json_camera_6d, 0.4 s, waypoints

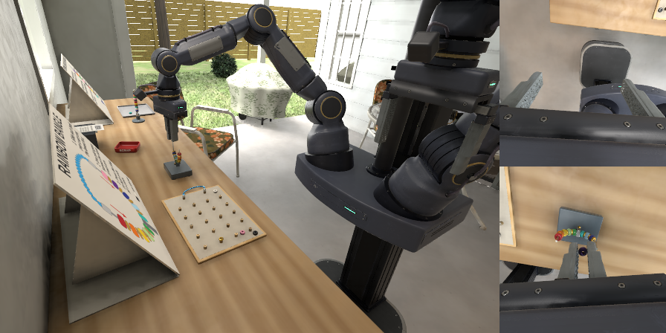R -245 -95 876, -5 88 47, -74 -34 58, 12. L 253 -27 420, -5 88 47, -53 -42 74, 110. Base. Camera 466, 5 -88 -47
{"right": {"position": [-0.245, -0.095, 0.876], "rotation": [-0.669, 0.321, -0.671, -0.742, -0.344, 0.575], "gripper": 0.012}, "left": {"position": [0.253, -0.027, 0.420], "rotation": [-0.848, 0.213, -0.486, -0.529, -0.420, 0.738], "gripper": 0.110}, "base": [0.000, 0.000, 0.000]}

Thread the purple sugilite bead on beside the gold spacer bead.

{"right": {"position": [-0.255, -0.097, 0.900], "rotation": [-0.842, 0.221, -0.492, -0.537, -0.421, 0.731], "gripper": 0.000}, "left": {"position": [0.254, -0.027, 0.420], "rotation": [-0.847, 0.213, -0.486, -0.529, -0.419, 0.738], "gripper": 0.110}, "base": [0.000, 0.000, 0.000]}
